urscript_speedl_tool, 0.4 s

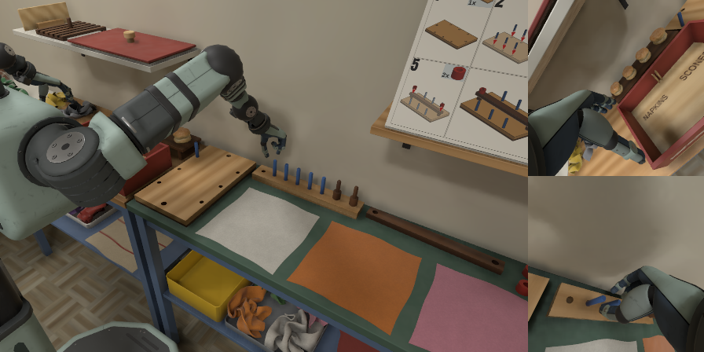R 37 582 941, 0 100 1, 89 0 46, 15, tips 13 20 105, 13 59 106, 6 36 62, -8 34 55. L -649 485 1055, 0 100 0, -55 0 -84, 81, tips 13 10 103, 18 -89 104, 3 -89 105, -11 -90 102. Base. Camera 694, 1 58 81, 100 -2 0

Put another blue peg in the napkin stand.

speedl(in_tool([-0.009, 0.016, 0.078, 0.01, 0.00, 0.04]), a=5) # right
rq_move(210) # right
set_thumb([0.000, 0.000, 0.000]) # right
set_index([0.000, 0.000, 0.000]) # right
set_middle([0.000, 0.000, 0.000]) # right
set_ring([0.000, 0.000, 0.000]) # right
speedl(in_tool([0.000, 0.000, 0.000, 0.00, 0.00, 0.00]), a=5) # left
rq_move(0) # left
set_thumb([0.000, 0.000, 0.000]) # left
set_index([0.000, 0.000, 0.000]) # left
set_middle([0.000, 0.000, 0.000]) # left
set_ring([0.000, 0.000, 0.000]) # left
set_base([0.000, 0.000, 0.000])
